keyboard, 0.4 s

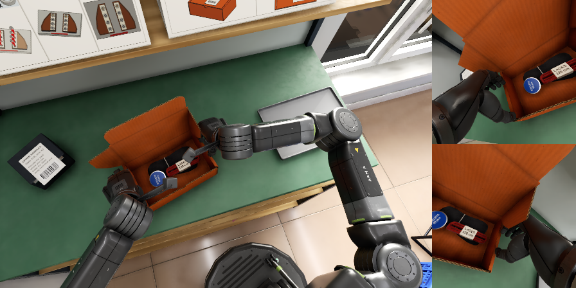R -7 710 296, -4 100 -8, -41 6 91, 37, tips 15 21 125, 21 73 125, 4 73 125, -13 73 122, -28 75 109. L -201 713 160, 1 100 1, 59 0 -81, 73, tips 15 -3 124, 21 -91 125, 4 -91 125, -12 -91 122, -28 -93 108. Base. Camera 1652, 3 92 39, 100 -3 0

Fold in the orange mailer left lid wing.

R> d2 f18 s1 x1 index 0 -2 0 L> d1 r1 s1 x1
